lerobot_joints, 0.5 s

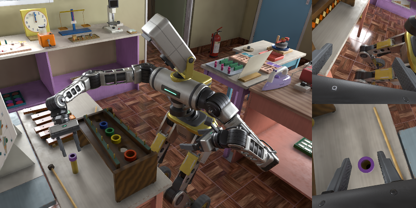R joints 88 31 -81 63 -67 70 -50, 598 -100 882, 14 61 -78, 98 -21 0, 48. L joints -9 57 41 131 -47 97 -42, 245 239 948, -1 -85 -52, -100 -1 3, 110. Torso joints 265. Base. Camera 921 652 1599, -62 -57 -53, -69 72 4
{"right_j1.pos": 88.1, "right_j2.pos": 31.1, "right_j3.pos": -80.8, "right_j4.pos": 62.9, "right_j5.pos": -66.6, "right_j6.pos": 70.1, "right_j7.pos": -50.0, "right_grip.pos": 44, "left_j1.pos": -9.5, "left_j2.pos": 56.9, "left_j3.pos": 41.2, "left_j4.pos": 131.1, "left_j5.pos": -47.0, "left_j6.pos": 97.1, "left_j7.pos": -41.8, "left_grip.pos": 100, "t1.pos": 265.2, "forward.pos": 0.0, "left.pos": 0.0, "turn_left.pos": 0.0}

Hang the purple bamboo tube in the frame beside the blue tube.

{"right_j1.pos": 85.6, "right_j2.pos": 31.4, "right_j3.pos": -81.1, "right_j4.pos": 63.3, "right_j5.pos": -67.3, "right_j6.pos": 67.9, "right_j7.pos": -51.2, "right_grip.pos": 44, "left_j1.pos": -9.5, "left_j2.pos": 56.9, "left_j3.pos": 41.2, "left_j4.pos": 131.1, "left_j5.pos": -47.0, "left_j6.pos": 97.1, "left_j7.pos": -41.8, "left_grip.pos": 100, "t1.pos": 265.3, "forward.pos": 0.0, "left.pos": 0.0, "turn_left.pos": 0.0}
